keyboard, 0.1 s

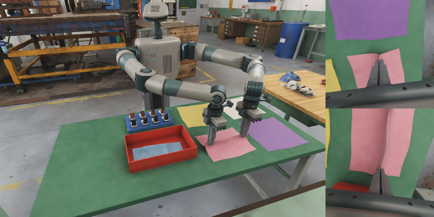R 221 605 685, -1 100 0, 30 0 -95, 2. L 403 605 741, 0 100 -1, 30 -1 -95, 2. Base. Camera 653, -1 51 86, 100 3 0

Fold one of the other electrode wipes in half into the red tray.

R> a1 r13 x1 L> r13 x1
